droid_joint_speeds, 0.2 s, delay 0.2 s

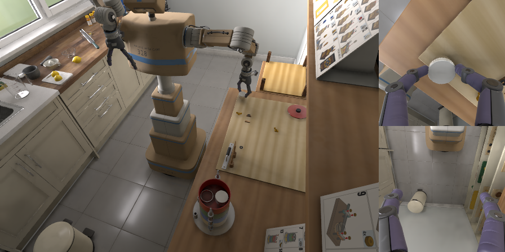R joints 153 -13 -124 72 -64 73 83, 344 -29 393, 0 0 -100, 0 100 0, 126, tips 0 -74 146, 0 74 147. L joints 123 51 97 128 51 -3 -39, 8 558 61, 0 0 -100, 68 73 0, 41, tips 0 29 146, 0 -28 146. Torso joints 575. Base. Camera 1119 637 957, -62 -27 -74, -32 94 -7

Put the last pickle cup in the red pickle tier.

[0.01, -0.01, 0.01, 0.00, 0.00, 0.00, 0.01, 0.00, 0.000, 0.000, 0.000, 0.000, 0.000, 0.000, 0.13, -0.83, -0.04, 0.16, 0.03, 0.42, 1.01, 0.80, 0.000, 0.000, 0.000, 0.000, 0.000, 0.000, -0.001, 0.000, 0.000, 0.00]
